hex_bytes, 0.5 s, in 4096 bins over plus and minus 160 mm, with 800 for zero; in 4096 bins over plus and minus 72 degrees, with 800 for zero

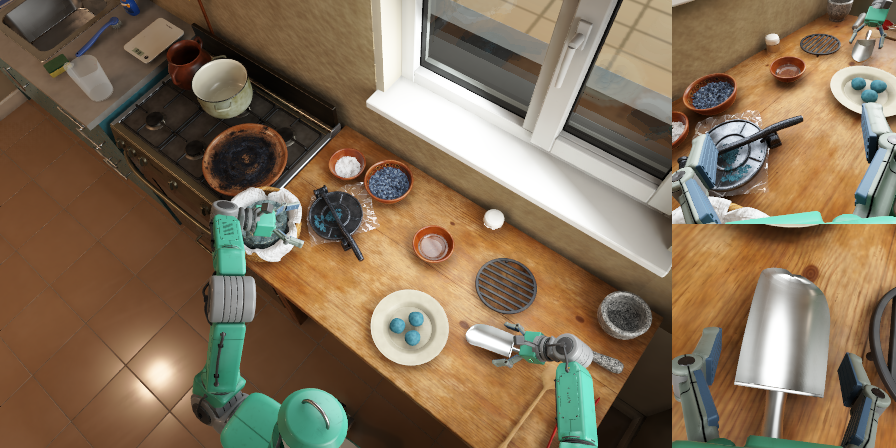R 306 1530 395, -64 71 30, 42 0 91, 100. L -244 1302 693, 90 43 7, 15 -13 -98, 116. Base. Camera 1556, -10 88 47, 99 11 0

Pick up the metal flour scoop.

8067FA7FD8028038027898068027F5800800800000800800800
